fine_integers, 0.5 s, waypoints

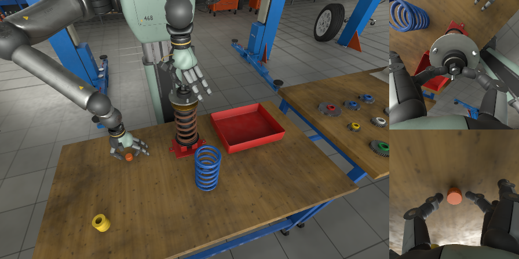R 427 -280 21, 0 0 -100, -2 100 0, 44, tips 0 -31 144, 23 86 141, 0 30 146, -23 86 141. L 445 0 333, -1 0 -100, -87 -49 0, 26, tips 0 24 129, 23 -101 130, 0 -19 130, -23 -101 130. Base. Camera 990 -126 686, -67 20 -72, 30 95 -2
42731,-28000,2051,-271,31407,-58,4409,0,-3132,14413,2303,8641,14056,0,3047,14611,-2303,8641,14056,44547,-8,33269,27138,-15795,-90,2557,0,2438,12945,2303,-10125,13047,0,-1889,13039,-2303,-10124,13047,0,0,0

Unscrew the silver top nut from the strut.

42826,-28159,8292,-270,31408,-56,8686,0,-5471,14504,2303,10200,12891,0,5181,14693,-2303,10200,12891,44559,-9,33280,27265,-15635,-35,1462,0,1746,12878,2303,-10306,12926,0,-1683,13039,-2303,-10307,12926,7,7,0
